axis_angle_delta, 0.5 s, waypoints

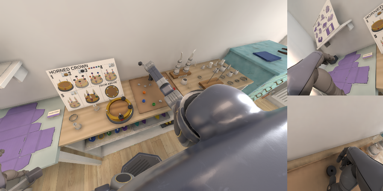R 605 -524 24, 10 4 -99, 33 -94 0, 25, tips 16 19 107, 16 75 108, 6 43 74, -10 41 66, -21 39 59. L 400 329 202, 54 17 -83, -79 -24 -56, 96, tips 15 12 123, 21 -106 124, 4 -106 125, -13 -107 122, -28 -104 102. Base. Head -37 52. Camera 93 -47 634, 50 -37 -79, -60 -80 0

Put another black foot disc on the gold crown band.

right position: 0.0 0.0 -2.3; gripper: 1.7; thumb: 0.0 0.4 0.0; index: 0.1 -0.8 0.0; middle: 0.0 0.0 -0.1; ring: 0.0 0.0 -0.1; little: 0.0 0.0 0.0
left position: 0.0 0.0 0.0
base: 0.0 0.0 0.0
